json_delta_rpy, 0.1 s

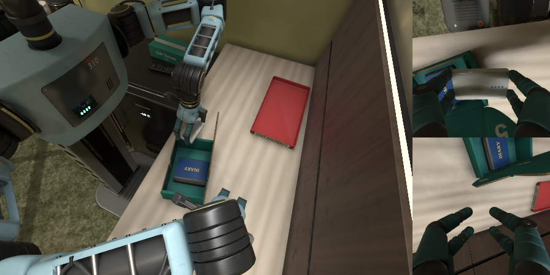R 565 -134 1079, 2 31 -95, 5 95 31, 25, tips 19 -21 131, 19 21 131, -19 21 131, -19 -21 131. L 358 110 970, 0 1 -100, 7 100 1, 85, tips 19 49 131, 19 -52 132, -19 -51 131, -19 50 131. Base. Camera 550 -237 1534, -19 50 -84, 91 42 4

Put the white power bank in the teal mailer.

{"left": {"position": {"x": 6.1, "y": -3.5, "z": -0.2}, "rotation": {"roll": 0.1, "pitch": -0.3, "yaw": 2.0}, "grip": 0.63}}
